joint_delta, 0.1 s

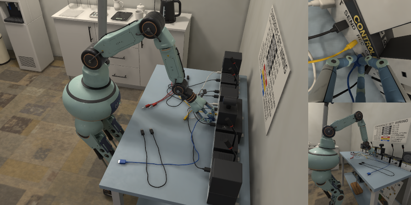R joints 2 44 110 -2 -28 58, 622 -19 50, 73 -1 -69, 36 -85 39, 11, tips 0 -16 146, 5 3 141, -13 13 146. Torso joints 286. Base. Camera 596 -1158 1027, -20 76 -62, 97 25 0

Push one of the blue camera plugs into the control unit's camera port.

R500504487499509501489t500510495i499500500m510487493 B500500500
